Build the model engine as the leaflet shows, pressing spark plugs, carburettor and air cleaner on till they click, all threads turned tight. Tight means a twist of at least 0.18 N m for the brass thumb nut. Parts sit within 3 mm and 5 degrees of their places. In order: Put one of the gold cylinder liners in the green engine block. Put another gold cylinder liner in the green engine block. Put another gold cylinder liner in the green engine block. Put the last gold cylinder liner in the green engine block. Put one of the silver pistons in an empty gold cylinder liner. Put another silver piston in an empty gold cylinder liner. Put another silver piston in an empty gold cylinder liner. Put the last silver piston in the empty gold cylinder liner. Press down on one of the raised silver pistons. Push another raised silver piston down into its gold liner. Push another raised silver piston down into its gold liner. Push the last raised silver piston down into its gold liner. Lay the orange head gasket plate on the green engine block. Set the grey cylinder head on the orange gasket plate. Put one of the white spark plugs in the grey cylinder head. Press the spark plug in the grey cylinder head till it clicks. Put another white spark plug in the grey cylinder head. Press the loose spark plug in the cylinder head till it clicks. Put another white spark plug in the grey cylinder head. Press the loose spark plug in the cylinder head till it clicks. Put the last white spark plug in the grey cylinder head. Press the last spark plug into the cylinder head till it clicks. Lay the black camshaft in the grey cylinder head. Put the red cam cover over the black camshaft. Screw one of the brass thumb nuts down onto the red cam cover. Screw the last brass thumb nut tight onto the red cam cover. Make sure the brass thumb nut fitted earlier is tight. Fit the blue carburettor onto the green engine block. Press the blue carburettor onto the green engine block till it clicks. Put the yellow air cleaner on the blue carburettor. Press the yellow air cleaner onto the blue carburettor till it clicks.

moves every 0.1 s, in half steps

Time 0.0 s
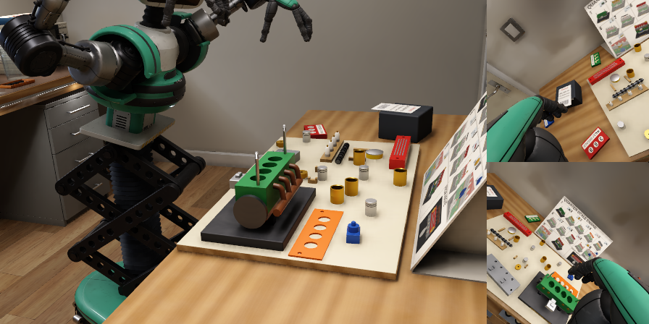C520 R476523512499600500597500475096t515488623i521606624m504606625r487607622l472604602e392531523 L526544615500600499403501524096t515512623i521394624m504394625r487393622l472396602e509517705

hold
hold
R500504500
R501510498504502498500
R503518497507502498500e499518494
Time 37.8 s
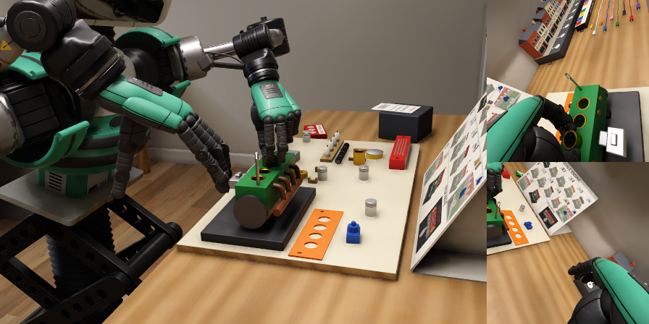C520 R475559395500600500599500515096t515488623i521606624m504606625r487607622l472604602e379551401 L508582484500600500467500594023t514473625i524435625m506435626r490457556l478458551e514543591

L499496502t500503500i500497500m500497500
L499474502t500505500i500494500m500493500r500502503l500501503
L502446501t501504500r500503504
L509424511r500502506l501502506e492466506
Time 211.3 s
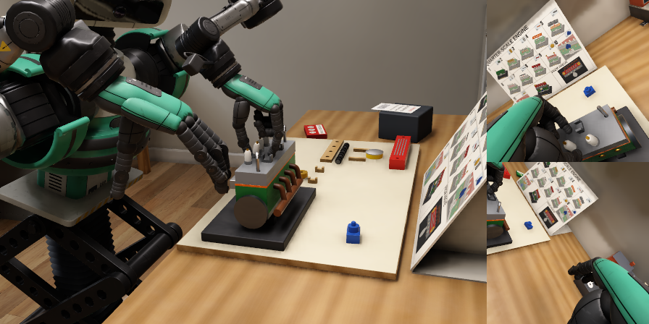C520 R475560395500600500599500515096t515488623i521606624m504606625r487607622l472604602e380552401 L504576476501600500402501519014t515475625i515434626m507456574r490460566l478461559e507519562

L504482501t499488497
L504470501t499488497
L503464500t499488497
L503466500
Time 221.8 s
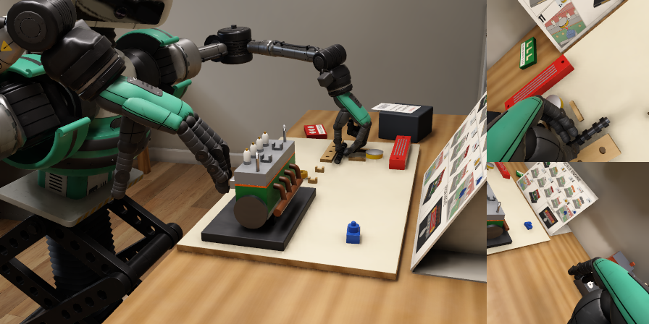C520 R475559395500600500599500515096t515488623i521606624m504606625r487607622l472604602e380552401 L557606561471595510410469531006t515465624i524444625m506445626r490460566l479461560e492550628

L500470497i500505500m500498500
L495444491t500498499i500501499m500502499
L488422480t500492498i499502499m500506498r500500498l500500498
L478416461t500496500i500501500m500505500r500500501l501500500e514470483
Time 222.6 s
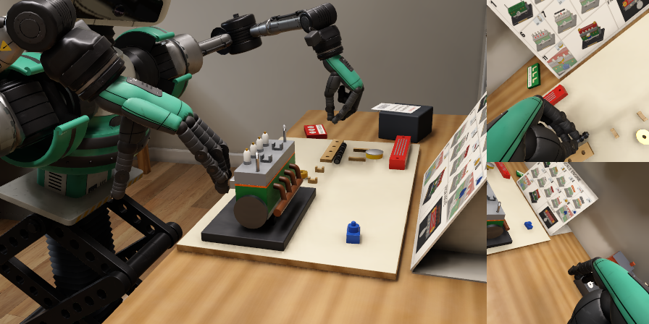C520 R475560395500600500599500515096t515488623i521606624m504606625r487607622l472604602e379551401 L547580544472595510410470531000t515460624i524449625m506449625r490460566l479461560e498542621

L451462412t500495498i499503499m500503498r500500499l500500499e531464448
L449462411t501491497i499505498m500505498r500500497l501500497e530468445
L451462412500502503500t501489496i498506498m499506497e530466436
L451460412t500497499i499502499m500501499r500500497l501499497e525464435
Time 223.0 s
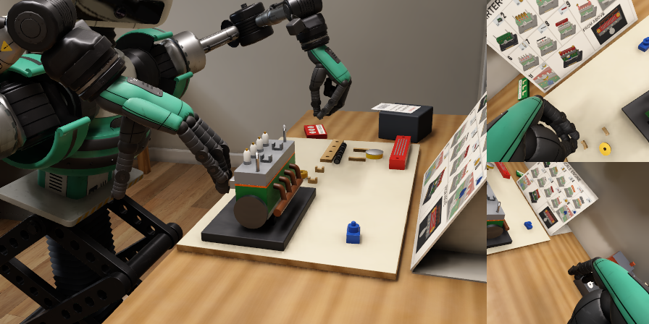C520 R475560395500600500599500515096t515488623i521606624m504606625r487607622l472604602e380552401 L536572524471595511410469532000t515458624i524450625m506451625r490460564l479461557e505534608

L451464412r500500497l501500498e522464430
L451462412l500499498e517464426
L451462412r500499498e513466422
L451464412e507466420
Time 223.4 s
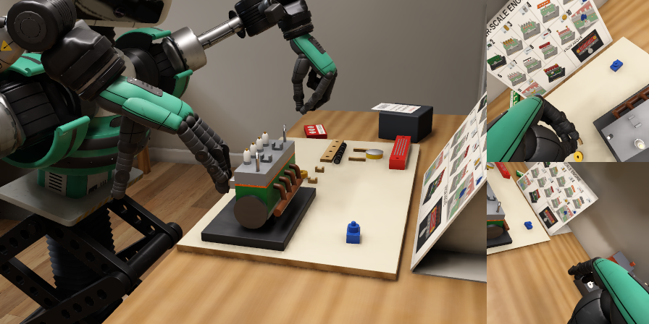C520 R475560395500600500599500515096t515488623i521606624m504606625r487607622l472604602e380552401 L525564505471595511411469532000t515459624i523450625m507450625r490460561l479460555e509526592

L451464412498500499500e501466418
L449470411r500499500e496468414
L451486412e495478415
L460524430e500498435
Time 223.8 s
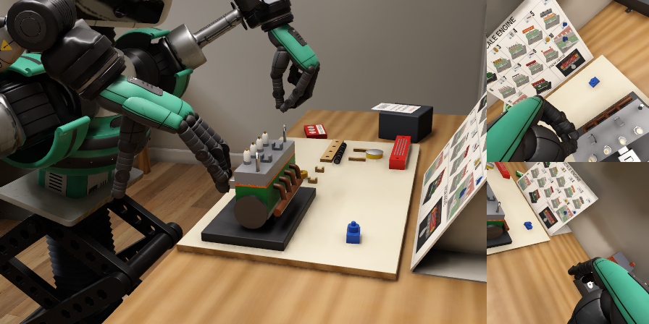C520 R475559395500600500599500515096t515488623i521606624m504606625r487607622l472604602e380552401 L514558485471595511411469532000t515459624i523450625m507450625r490459561l479460555e508519573

L471558450500502500500e506516455
L486560473e508520478
L495544491e505512497
L497520500e503506503
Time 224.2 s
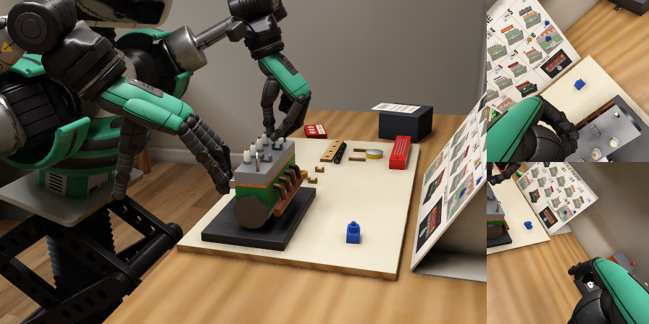C520 R475560395500600500599500515096t515488623i521606624m504606625r487607622l472604602e380552401 L510570478471595511411469533000t515459624i523450625m507450625r490459561l479460555e509522566

hold
hold
L502500501
hold
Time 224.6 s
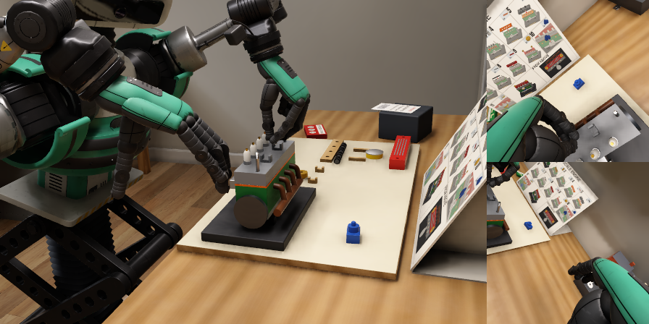C520 R475560395500600500599500515096t515488623i521606624m504606625r487607622l472604602e380552401 L510570478471595511411469533000t515459624i523450625m507450625r490459561l479460555e509523567

L500500500
L500484503t500499500i500501500m499500500l500500501
L504458508t500504500i501494501m500494501r500500502l500500502
L517454530t500510501i502486502m500487501r500501505l501502503
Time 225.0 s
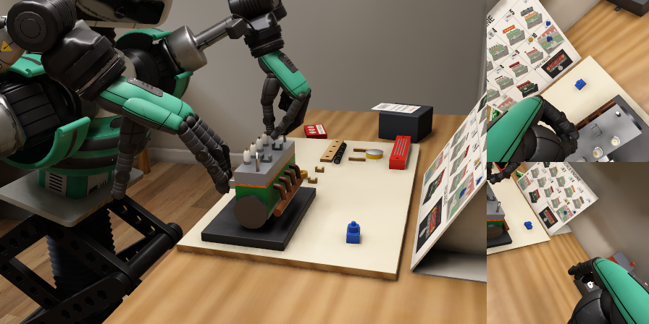C520 R475560395500600500599500515096t515488623i521606624m504606625r487607622l472604602e380552401 L511566479471595511411469533000t515460624i524449625m506449625r490459561l478460555e509522567

L534474562t500512501i501488500m500486501l501502503
L546502585500498500500t500510500i500490499m500490500l500501503e505512582
L549526591t500505500e503522591
L548538589e498528590
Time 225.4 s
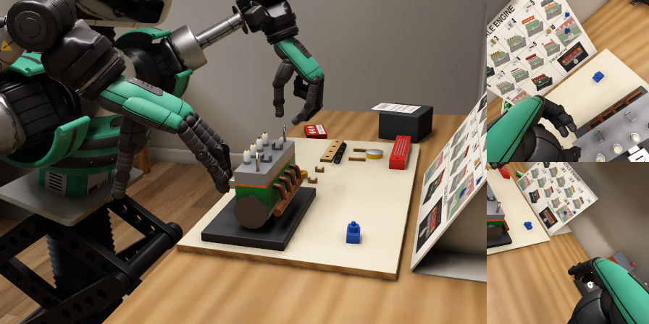C520 R475559395500600500599500515096t515488623i521606624m504606625r487607622l472604602e380552401 L520566495471595510410470532021t515471624i524436625m506435625r490460565l479461559e509524583

L548542587
L548540587
L549540588
L549538588
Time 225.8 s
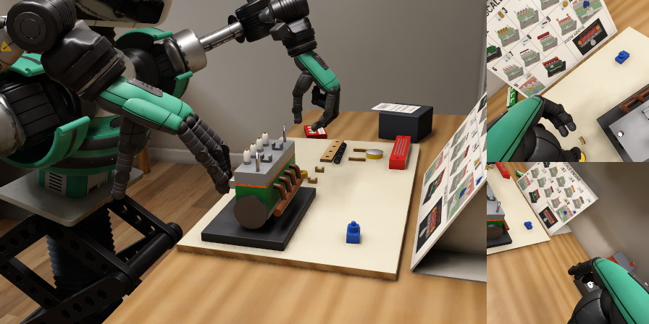C520 R475560395500600500599500515096t515488623i521606624m504606625r487607622l472604602e380552401 L530575514471595510410469532022t515472625i524435625m506435625r490460566l478461559e507532601

L548540589
L546540588500498500500e469530562
L548540587e467524558
L549540588
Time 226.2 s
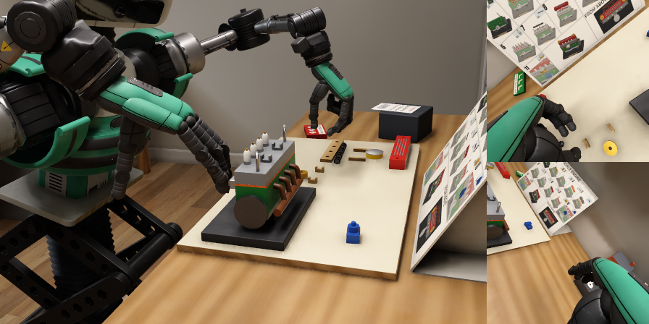C520 R475560395500600500599500515096t515488623i521606624m504606625r487607622l472604602e380552401 L541584534471595510410469531022t515472625i524435625m506435625r490460566l478461559e501539616

L549540588
L548540587
L549540588
L541540576
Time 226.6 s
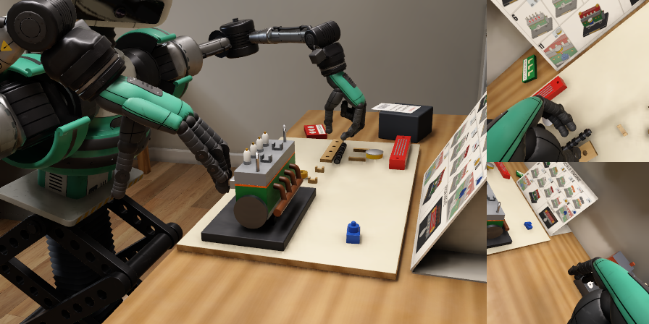C520 R475559395500600500599500515096t515488623i521606624m504606625r487607622l472604602e380552401 L552593553471595510410469531022t515472625i524435625m506435625r490460566l478461559e494546625

L531542557
L517534533
L505516512
hold
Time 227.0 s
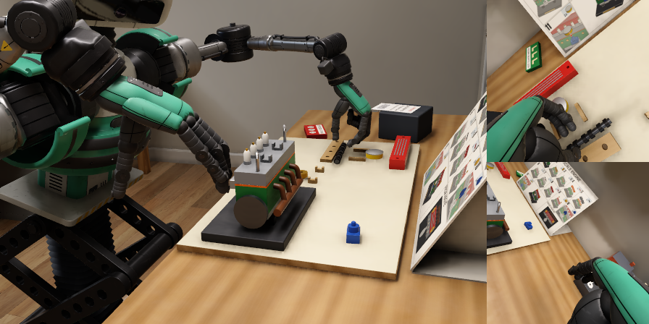C520 R475560395500600500599500515096t515488623i521606624m504606625r487607622l472604602e380552401 L557600561471595510410469531022t515472625i524435625m506435625r490460566l478461559e492549628

hold
hold
hold
L497508500500498500500
L493518502500494500500
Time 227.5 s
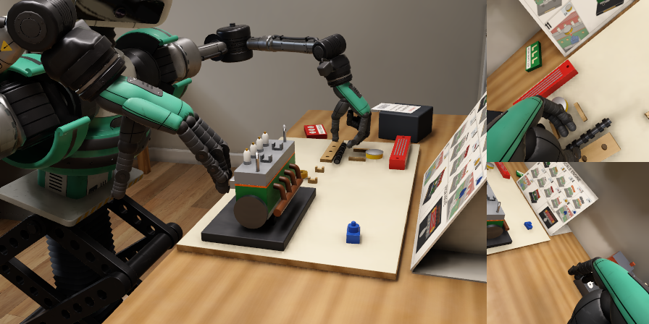C520 R475560395500600500599500515096t515488623i521606624m504606625r487607622l472604602e380552401 L556601561471595510410469530022t515472625i524435625m506435625r490460566l478461559e492549628

L493524502
L494526501500496500500
L497522500
L500516500
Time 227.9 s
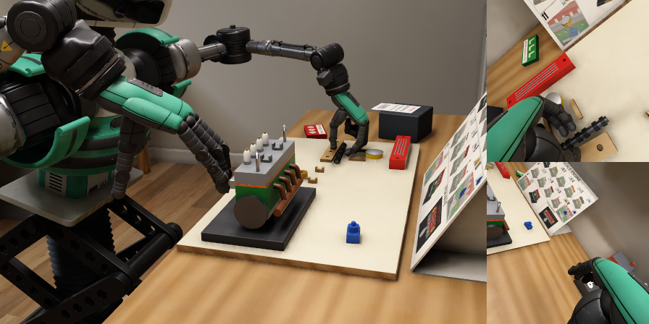C520 R475560395500600500599500515096t515488623i521606624m504606625r487607622l472604602e380552401 L555606562471595509409469528022t515472625i524435625m506435625r490460566l478461559e491550629

L500508500
hold
Li500499501
hold
Lt500496500i500500501m500503500
Lt500494500i500504500m500505500
Lm500505500
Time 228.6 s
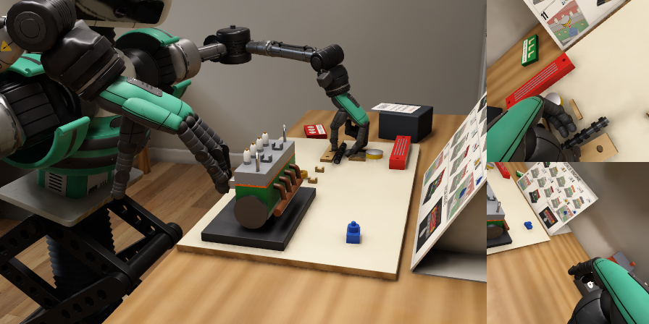C520 R475560395500600500599500515096t515488623i521606624m504606625r487607622l472604602e380552401 L556606561471595509409470528017t515469625i524437625m506437625r490460566l478461559e491550629

Lt500495500i500505500m500505500
L499500502t500495500i500504500m500505500
Lt500495500i500504500m500505500
Lt500499500i500505500m500501500
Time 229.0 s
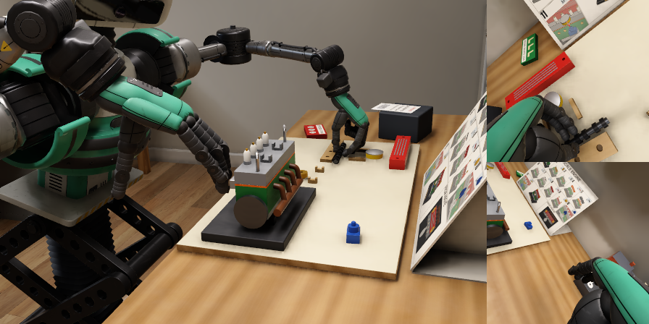C520 R475560395500600500599500515096t515488623i521606624m504606625r487607622l472604602e380552401 L555606562471595509409469528007t515465625i524442625m506442626r490460566l478461559e491551629

Lt500497499i500501500m500502499
Lt501492497i499501499m500503498r500500499l501500499
Lt501487495i499502498m500505497r500500497l501500497
Lt501486495i499504498m499506497
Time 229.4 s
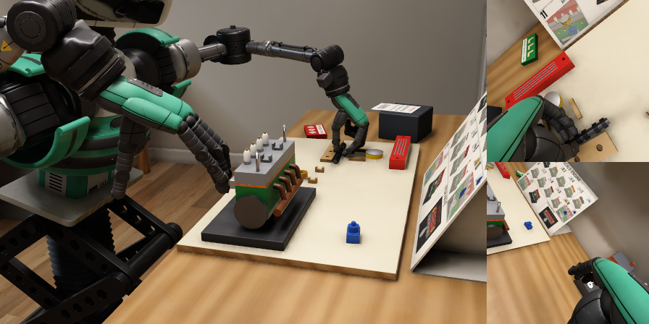C520 R475560395500600500599500515096t515488623i521606624m504606625r487607622l472604602e380552401 L555606562471595509409469528006t515464625i524442625m506442625r490460565l479461559e491551629

Lt501488496i499505498r500500497
Lt501490497r500500497l501499497
Lt501494498i499503499m500504498
Lr500500497l500499498
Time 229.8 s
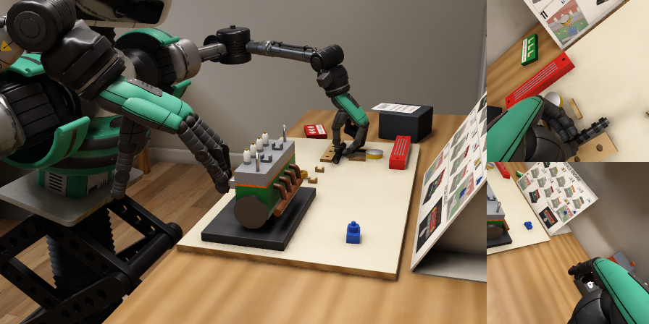C520 R475560395500600500599500515096t515488623i521606624m504606625r487607622l472604602e380552401 L555606562471595509409469528004t515462624i523443625m506443625r491460561l479460555e491551629

hold
L500498500m500504499r499499499
L498486499
L498470499
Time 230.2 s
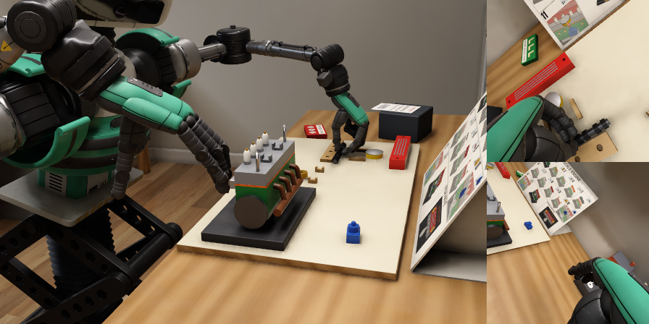C520 R475560395500600500599500515096t515488623i521606624m504606625r487607622l472604602e380552401 L555605562471595509409469528000t516459623i523444624m506445625r490459559l479460554e491550629

L495444491t500496499r500499500e503480497
L491422480
L481416463500502500500t499507502i501497501m500498501r500500502l500500501
L482450469t499502502i501501501m500503501r500501507l500501506
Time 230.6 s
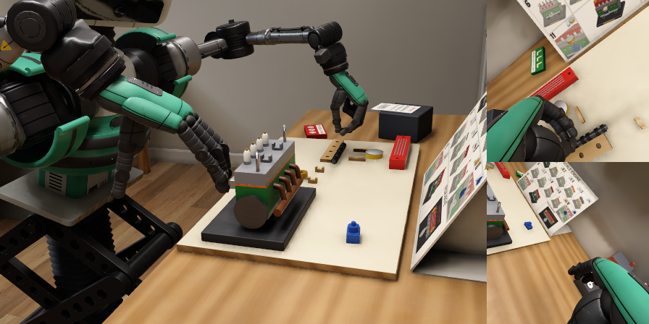C520 R475559395500600500599500515096t515488623i521606624m504606625r487607622l472604602e380552401 L553591557471595509409469528000t516457622i523445624m506446624r490459560l479460554e493546627

hold
Lt500497501i500503501
Lt500500501m500497500
L504514508t500508500i500493500m500490500
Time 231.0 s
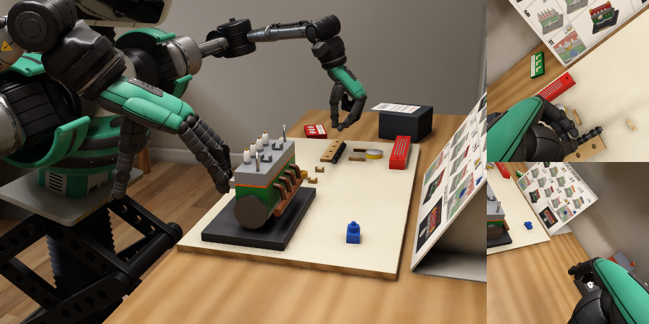C520 R475560395500600500599500515096t515488623i521606624m504606625r487607622l472604602e380552401 L552589556471595509409469528000t515459625i524446626m506448625r490460566l479461560e493545626

L509534520t500513500i500489500m500487500
L515548528
L516550531i500494500
L510534522m500498500
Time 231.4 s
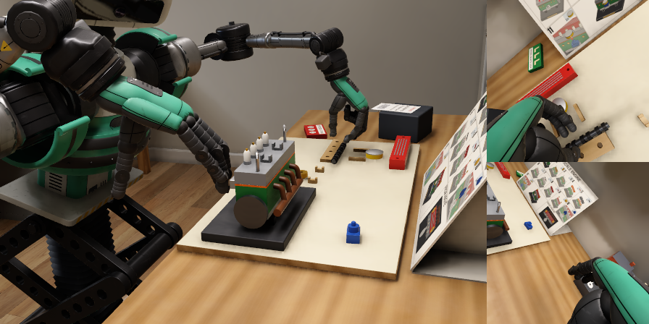C520 R475560395500600500599500515096t515488623i521606624m504606625r487607622l472604602e380552401 L555598561470595509409469529021t515471625i524435626m506435625r490460566l479461560e492548628

L504512508500498500500
L500500500
hold
hold
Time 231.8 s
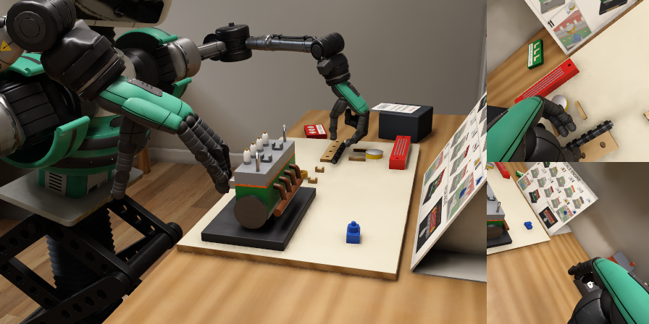C520 R475560395500600500599500515096t515488623i521606624m504606625r487607622l472604602e380552401 L555599562470595509409469528022t515472625i524435626m506435625r490460566l479461560e491549629

L497506500500502500500
L494514501498506499500
L494522501498506499500
L494526501500506500500
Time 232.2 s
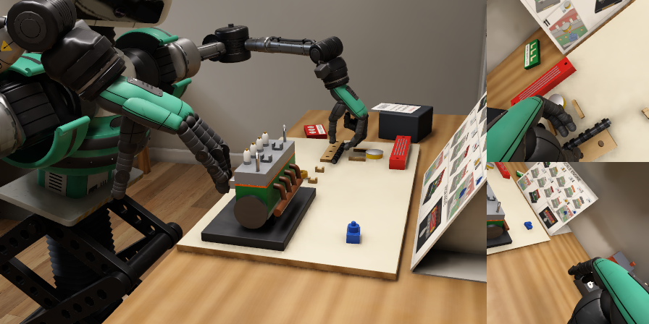C520 R475560395500600500599500515096t515488623i521606624m504606625r487607622l472604602e380552401 L555602562471595510410470531022t515472625i524435626m506435625r490460566l479461560e490550629

L497524500
L500518500
L500512500
hold
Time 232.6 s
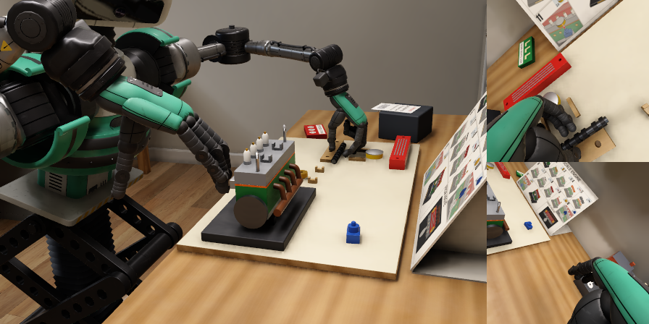C520 R475559395500600500599500515096t515488623i521606624m504606625r487607622l472604602e380552401 L555606562471595510410469532021t515472625i524436625m506435625r490460566l479461560e491551629

hold
L497500500t500494500i500503500m500504500
Lt500493500i500504500m500505500
L499498502i500504500m500505500
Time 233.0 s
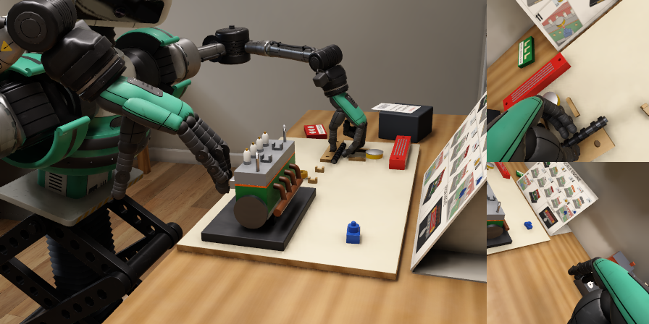C520 R475560395500600500599500515096t515488623i521606624m504606625r487607622l472604602e380552401 L554606562471595510410469532015t515468625i523438625m506438625r490460566l479461560e490551629

Lt500494500i500504500m500505500
Lt500494500i500505500m500501500
Lt500494500i500499500
Lt500494500
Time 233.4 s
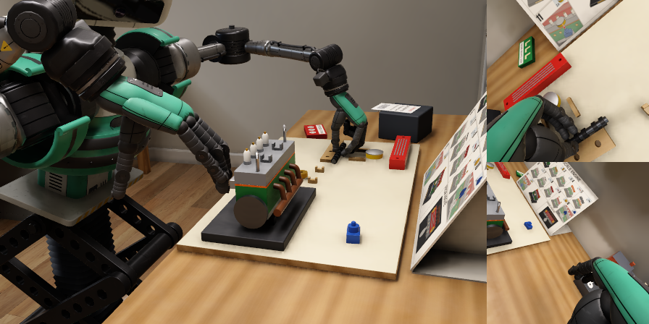C520 R475560395500600500599500515096t515488623i521606624m504606625r487607622l472604602e380552401 L554606562471595510410469532007t515462625i524440626m506439626r490460566l479461560e490551629

Lt500496498i499503499m500504499r500500499l500500499
L500488500t501493497i499507499m500506498r500500497l500500498
L498474499i499506499l501500497
L493450489i500505499m500506498r500500497
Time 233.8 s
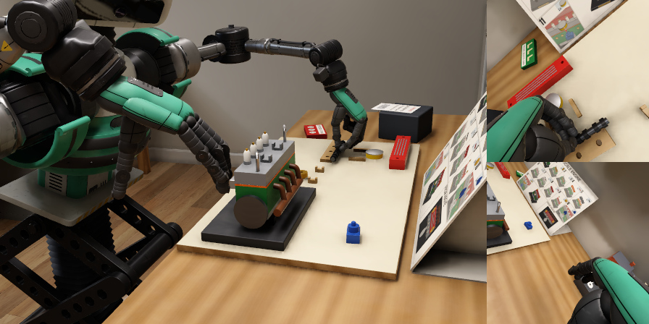C520 R475560395500600500599500515096t515488623i521606624m504606625r487607622l472604602e380552401 L554602562471595510410469532000t516456623i523444625m506444624r490460564l479461558e490550629

L490430478t500497499m500502499r500500497l501499497
L479426459t500496499i500502499m500501500r500500497e516474484
L469436443t499503501i500500501m500500501r500500504l500500503e521470478
L478462458t499501502i500503501m500502502
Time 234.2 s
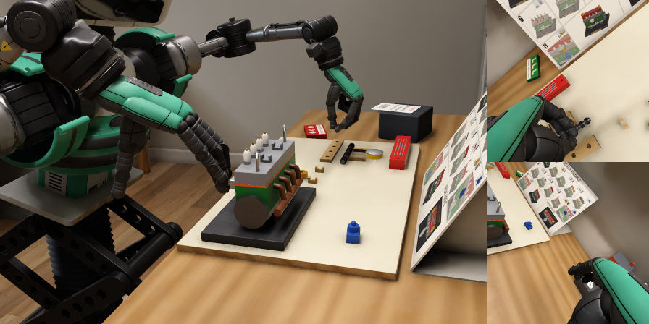C520 R475559395500600500599500515096t515488623i521606624m504606625r487607622l472604602e380552401 L550589554471595510410470532000t516455623i523445625m506445624r490460562l479460556e493545626

Lm500503501r500500504
L500498500t500501500i500504499m500502500
Lt500496499i500503499m500502499
L504508508496500492500t500499499i500500499m500500499
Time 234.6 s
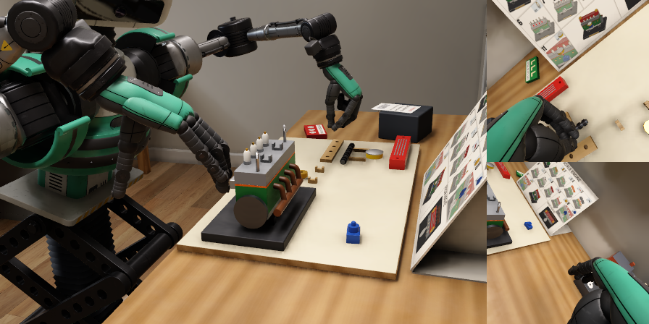C520 R475559395500600500599500515096t515488623i521606624m504606625r487607622l472604602e380552401 L549587552472595510410470532000t515457624i524448625m506447625r490460566l479461560e494545625

L512522517493500481500t500506500i500494500m500494500
L520538529488502467500t500513500i501488500m500489500
L525548539483502457500t500514500i500488500m500489500
L523546538484502460500i500492500
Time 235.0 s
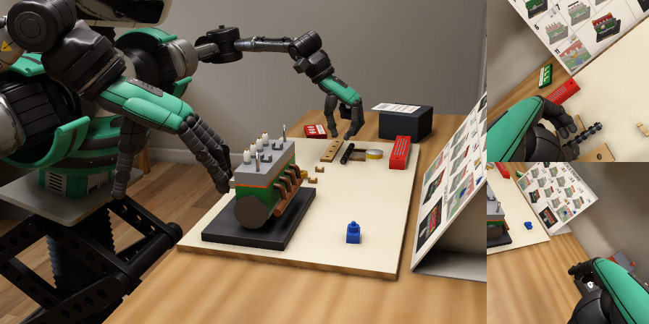C520 R475560395500600500599500515096t515488623i521606624m504606625r487607622l472604602e380552401 L555596558497600501406497534017t515469624i524436625m506437625r490460566l479461560e484551634

L518538528487502466500
L510522516492500478500
hold
L502502501
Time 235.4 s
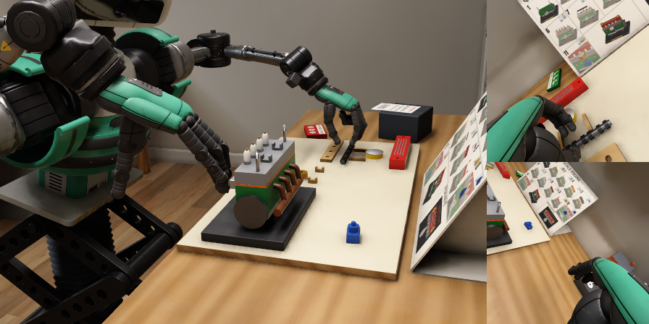C520 R475559395500600500599500515096t515488623i521606624m504606625r487607622l472604602e380552401 L557600561510599496407511535022t515472624i524435625m506435625r490460566l479461560e477554639

hold
hold
L502506501
L506514499
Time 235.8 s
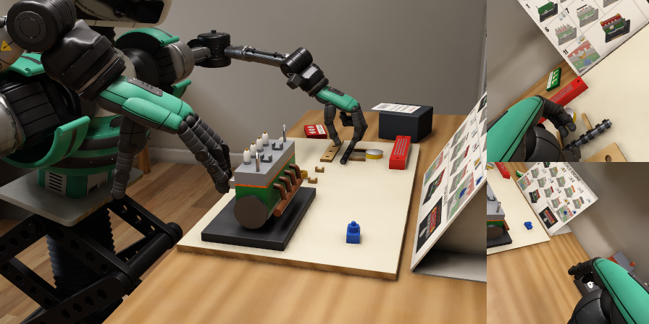C520 R475559395500600500599500515096t515488623i521606624m504606625r487607622l472604602e380552401 L558601561510599497407510534022t515472624i524435625m506435625r490460566l479461560e477554639

L506522499
R500500500 L504526498
L501524498
L500518500
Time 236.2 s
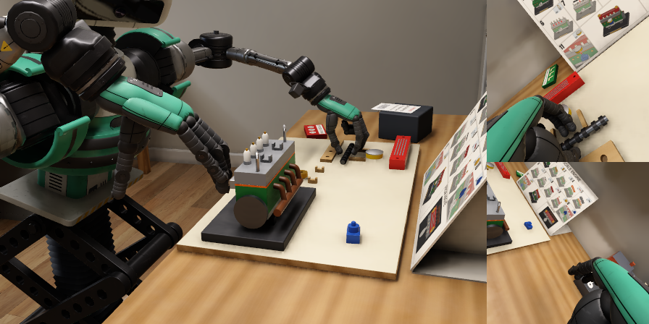C520 R475560395500600500599500515096t515488623i521606624m504606625r487607622l472604602e380552401 L559607561510599497407510534022t515472624i524435625m506435625r490460566l479461560e478554638

L500510500
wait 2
L500502500t500499500i500501500m500501500
Lt500496500i500505500m500505500
L500500500
